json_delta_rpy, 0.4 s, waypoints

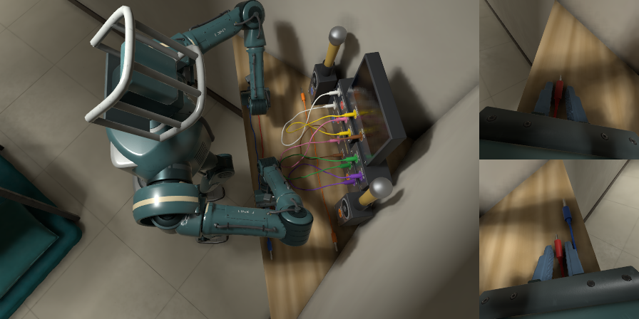R 325 -218 815, 1 -77 -63, -100 -2 1, 21. L 318 333 815, -1 77 -64, 100 1 0, 23. Base. Camera 247 -410 1981, -1 35 -94, 99 -10 -5

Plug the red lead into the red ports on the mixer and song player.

{"right": {"position": {"x": 0.5, "y": 0.1, "z": -1.1}, "rotation": {"roll": 0.3, "pitch": 0.1, "yaw": 0.1}, "grip": 0.00}, "left": {"position": {"x": 0.1, "y": 0.1, "z": -0.9}, "rotation": {"roll": -0.5, "pitch": 0.5, "yaw": 0.0}, "grip": 0.00}, "base": {"forward": 0.2, "left": 0.0, "turn_left": 0.0}}
